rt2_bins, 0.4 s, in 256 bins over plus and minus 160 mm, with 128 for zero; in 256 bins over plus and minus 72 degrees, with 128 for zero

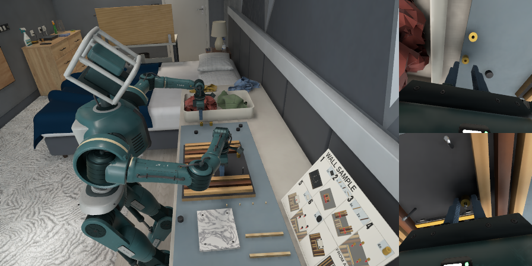R 460 55 48, 0 0 -100, -1 -100 0, 27. L 388 561 79, 0 0 -100, -1 -100 0, 30. Base. Camera 355 -888 858, 1 85 -53, 100 -4 -5

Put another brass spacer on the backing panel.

0 124 118 161 128 128 128 192 128 129 105 128 128 128 186 128 128 128
